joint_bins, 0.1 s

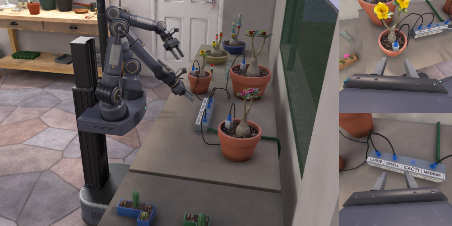R joints -74 35 -58 125 -61 -9 67, 476 -39 116, 68 24 -70, 34 -94 0, 50. L joints 15 -25 -16 123 15 47 -66, 335 344 217, 64 -24 -73, -35 -94 0, 50. Torso joints 473. Base. Camera 749 -1790 933, -20 87 -46, 98 22 0

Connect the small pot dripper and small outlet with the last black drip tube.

done
